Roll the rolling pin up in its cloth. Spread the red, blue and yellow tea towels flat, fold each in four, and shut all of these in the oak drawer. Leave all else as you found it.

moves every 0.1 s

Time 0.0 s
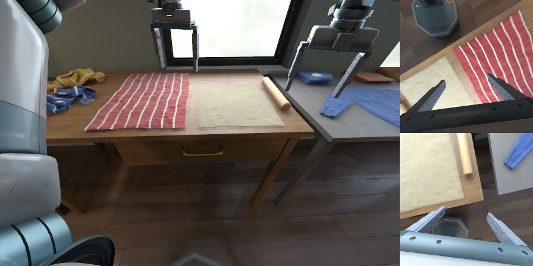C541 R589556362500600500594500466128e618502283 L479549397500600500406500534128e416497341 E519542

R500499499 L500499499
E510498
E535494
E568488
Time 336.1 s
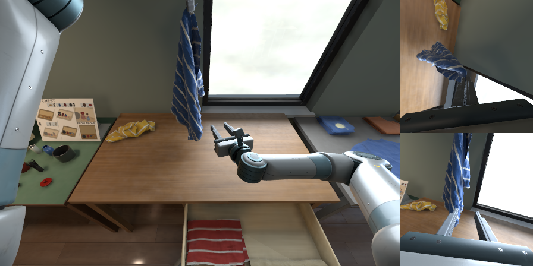C545 R519610371476526594597500525050e619598307 L491515424501579561467442575003e436498327 E500545

hold
R499499498
Re501496502 L498499497
L498499496
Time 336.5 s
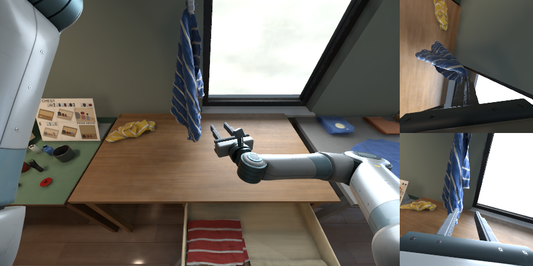C545 R519610371476526594597500525050e619598307 L491516424501579561467442575003e436498327 E500545

hold
R499499498
hold
hold
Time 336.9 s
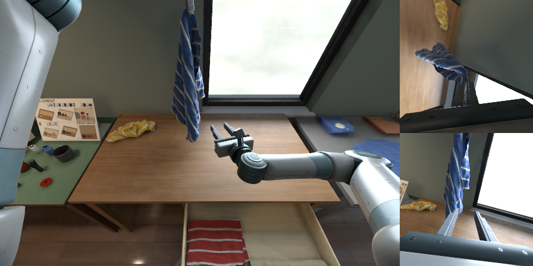C545 R519610371476526594597500525050e619597307 L491515424501579561467442575003e435498327 E500545

hold
hold
hold
hold
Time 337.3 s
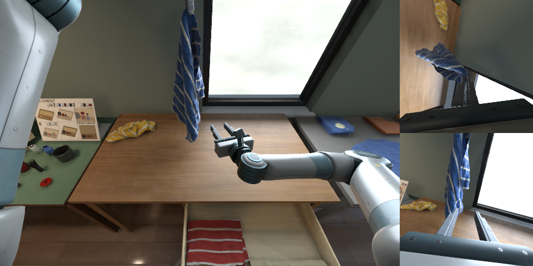C545 R519610371476526594597500525050e619597307 L491515424501579561467442575003e435498327 E500545

hold
hold
hold
hold
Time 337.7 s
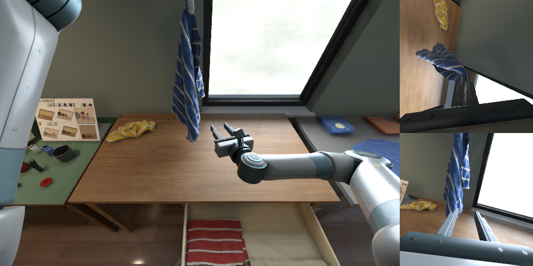C545 R519610371476526594597500525050e619597307 L491515424501579561467442575003e435498327 E500545

hold
hold
hold
hold
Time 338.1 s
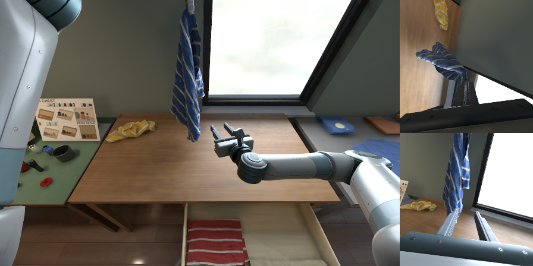C545 R519610371476526594597500525050e619597307 L491515424501579561467442575003e435498327 E500545

hold
hold
hold
hold
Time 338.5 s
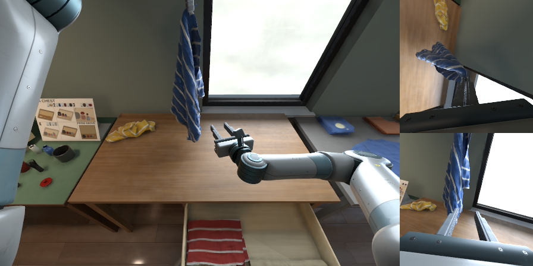C545 R519610371476526594597500525050e619597307 L491515424501579561467442575003e435498327 E500545

hold
hold
hold
hold
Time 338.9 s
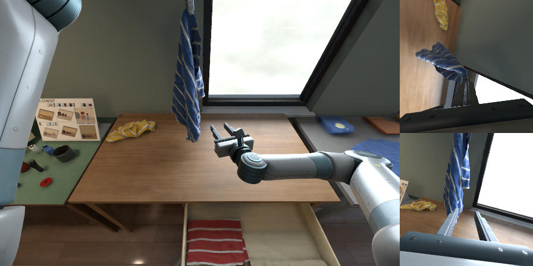C545 R519610371476526594597500525050e619597307 L491515424501579561467442575003e435498327 E500545

hold
hold
hold
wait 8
R498496502500499500484
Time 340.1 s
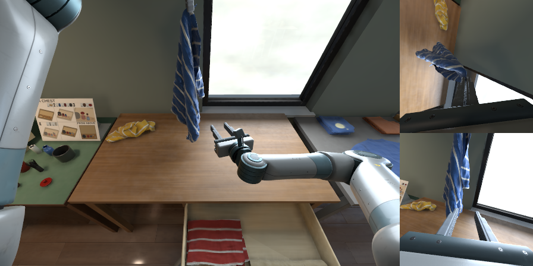C545 R519610371476526594597500525050e619597307 L491515424501579561467442575003e435498327 E500545

R497494507
R495490513501498500500
R493488519501498501500
R490486524502497501500
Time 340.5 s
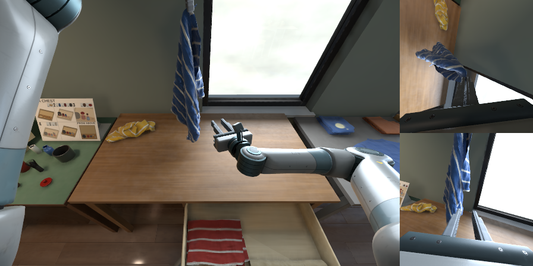C545 R518607376474525593596500527034e619595309 L491515424501579561467442575003e435498327 E500545

R488485529501496501500e497484511
R487485531502496500500e497483512
R487485533502496500500e495483512
R486488533502496500500e493487511
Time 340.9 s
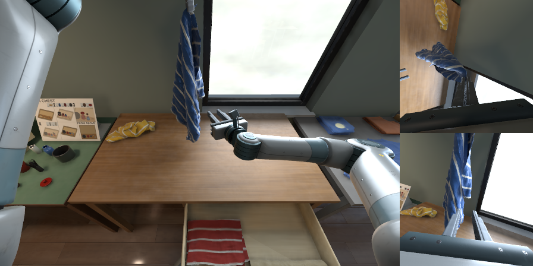C545 R513603388470523592595500531034e618590312 L491516424501579561467442575003e435498327 E500545

R486490534501496501500e492489511
R485491534501497501500e489491512
R486492533501497500500e487493512
R486493530501498500500e486493512
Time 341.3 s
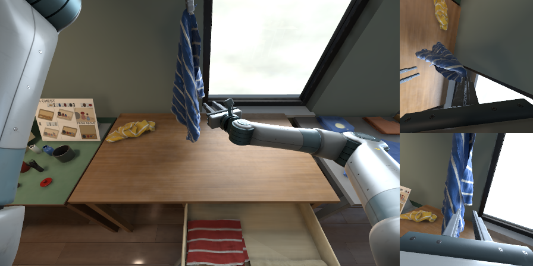C545 R509600400466522592594500535034e614587316 L491516424501579561467442575003e435498327 E500545

R488495526e487495511 L499499498
R490497520501499500500e489496509
R493498514
R495498508
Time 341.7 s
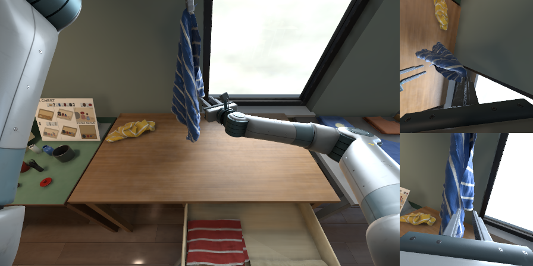C545 R506599407465521591593500536034e611585319 L491515424501579561467442575003e435498327 E500545

hold
hold
hold
R498500501
R497501505
